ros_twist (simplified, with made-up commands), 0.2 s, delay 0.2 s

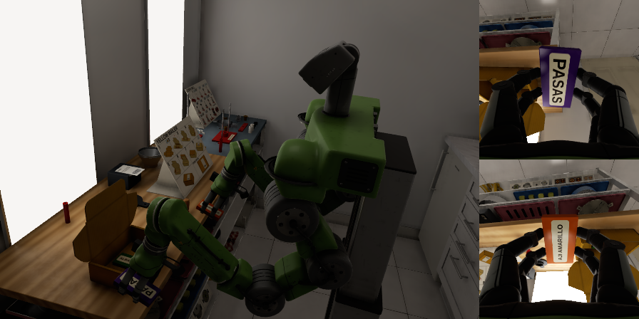R 391 -129 172, 37 0 -93, 0 100 0, 44, tips 18 -28 146, 18 32 146, -18 31 147, -18 -29 146. L 422 281 160, 34 0 -94, 0 100 0, 49, tips 19 32 147, 18 -34 146, -18 -35 146, -18 30 147. Base. Camera 0 891 848, 26 -88 -40, -94 -32 8

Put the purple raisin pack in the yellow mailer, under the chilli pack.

right_twist: {linear: {x: 0.000, y: 0.000, z: 0.000}, angular: {x: 0.00, y: 0.00, z: 0.00}}
right_gripper: {position: 0.029}
right_thumb: {thumb_x: 0.000, thumb_y: 0.000, thumb_z: 0.000}
right_index: {index_x: 0.000, index_y: 0.000, index_z: 0.000}
right_middle: {middle_x: 0.000, middle_y: 0.000, middle_z: 0.000}
right_ring: {ring_x: 0.000, ring_y: 0.000, ring_z: 0.000}
left_twist: {linear: {x: 0.000, y: 0.000, z: 0.000}, angular: {x: 0.00, y: 0.00, z: 0.00}}
left_gripper: {position: 0.035}
left_thumb: {thumb_x: 0.000, thumb_y: 0.000, thumb_z: 0.000}
left_index: {index_x: 0.000, index_y: 0.000, index_z: 0.000}
left_middle: {middle_x: 0.000, middle_y: 0.000, middle_z: 0.000}
left_ring: {ring_x: 0.000, ring_y: 0.000, ring_z: 0.000}
cmd_vel: {linear: {x: -0.023, y: 0.084}, angular: {z: 0.05}}
